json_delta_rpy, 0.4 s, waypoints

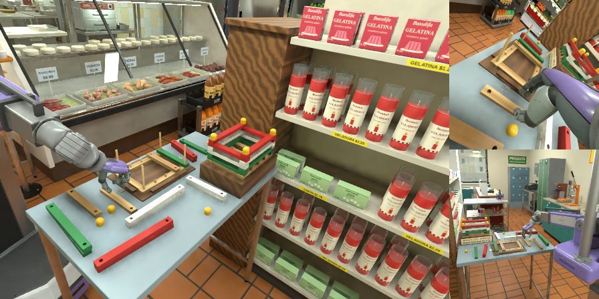R 633 56 66, 0 0 -100, 23 97 0, 33, tips 15 23 122, 24 71 123, 6 72 123, -9 32 78, -18 32 70. Base. Camera 1197 -479 656, -29 81 -50, 92 39 9

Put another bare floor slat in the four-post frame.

{"arm": {"position": {"x": 0.8, "y": -0.1, "z": -50.9}, "rotation": {"roll": 0.3, "pitch": 0.4, "yaw": 0.0}, "thumb": {"thumb_x": 0.2, "thumb_y": 0.3, "thumb_z": -0.3}, "index": {"index_x": 0.0, "index_y": 0.3, "index_z": 0.0}, "middle": {"middle_x": 0.0, "middle_y": 0.7, "middle_z": -0.7}, "ring": {"ring_x": -0.4, "ring_y": -0.7, "ring_z": -0.9}, "little": {"little_x": 0.4, "little_y": 0.1, "little_z": -0.6}}}
